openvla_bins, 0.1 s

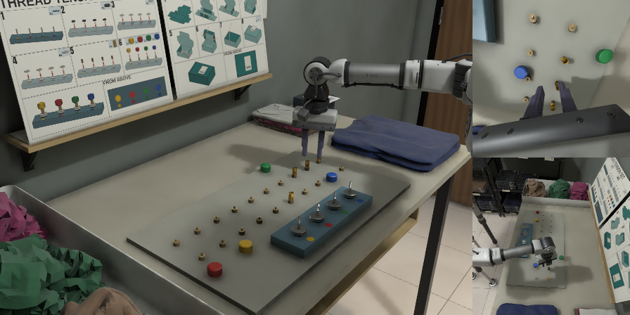R 206 -15 1330, -1 91 40, -96 -12 26, 29. Base. Camera 597, 0 -92 -40

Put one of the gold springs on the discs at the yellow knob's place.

127 127 132 128 168 146 66 128 128 128
